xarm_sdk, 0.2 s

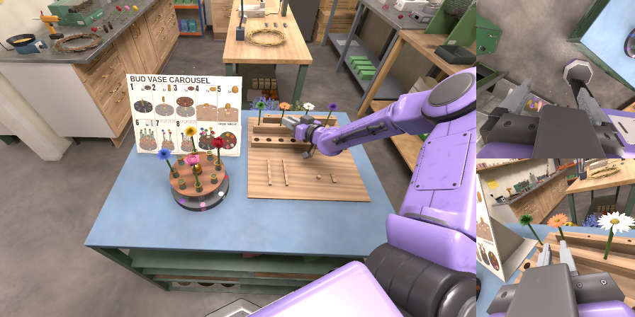R 632 -450 119, 95 13 -28, 10 -99 -11, 19. L 374 453 443, 0 0 -100, 0 -100 0, 94. Base. Head -23 50. Camera 122 -30 636, 60 -25 -76, -38 -92 0
right.set_servo_cartesian([631.6, -450.4, 119.4, -158.9, -72.6, -14.4])
right.set_gripper_position(174)
left.set_servo_cartesian([374.1, 452.9, 442.7, -180.0, -0.1, 0.0])
left.set_gripper_position(850)
base.move(0.0, 0.0, 0.0)
head.move(-22.5, 49.6)

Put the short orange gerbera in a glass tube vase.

right.set_servo_cartesian([632.9, -467.2, 130.7, -173.7, -79.4, -1.0])
left.set_servo_cartesian([374.2, 452.9, 442.6, -180.0, -0.1, 0.0])
